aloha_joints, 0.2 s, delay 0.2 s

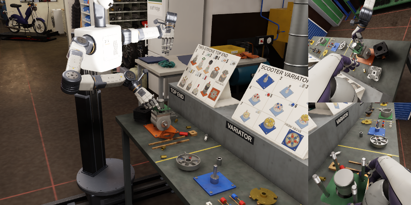R joints 57 53 -79 119 18 -67 125, 562 -160 152, 33 48 -81, 82 -58 0, 42, tips 16 8 125, 16 85 126, 6 45 63, -10 42 56, -22 42 51. L joints 87 72 -61 121 116 -78 -19, 407 220 392, 0 0 -100, -31 95 0, 96, tips 15 12 123, 21 -106 124, 4 -106 125, -13 -107 122, -28 -104 102. Torso joints 803. Base. Camera 1370 -1501 787, -49 79 -36, 85 52 -1
[1.527, 1.251, -1.063, 2.112, 2.024, -1.365, -0.326, 1.00, 0.015, 0.012, 0.123, 0.021, -0.106, 0.124, 0.004, -0.106, 0.125, -0.013, -0.107, 0.122, -0.028, -0.104, 0.102, 0.987, 0.925, -1.379, 2.084, 0.310, -1.166, 2.179, 0.43, 0.016, 0.008, 0.125, 0.016, 0.085, 0.126, 0.006, 0.045, 0.063, -0.010, 0.042, 0.056, -0.022, 0.042, 0.051, 0.803, 0.000, 0.000, 0.000]

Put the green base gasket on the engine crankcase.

[1.527, 1.252, -1.063, 2.112, 2.025, -1.365, -0.326, 1.00, 0.015, 0.012, 0.123, 0.021, -0.106, 0.124, 0.004, -0.106, 0.125, -0.013, -0.107, 0.122, -0.028, -0.104, 0.102, 0.942, 0.913, -1.388, 2.052, 0.255, -1.135, 2.198, 0.28, 0.018, 0.041, 0.119, 0.018, 0.051, 0.119, 0.006, 0.045, 0.063, -0.010, 0.043, 0.056, -0.022, 0.042, 0.051, 0.803, 0.000, 0.000, 0.000]
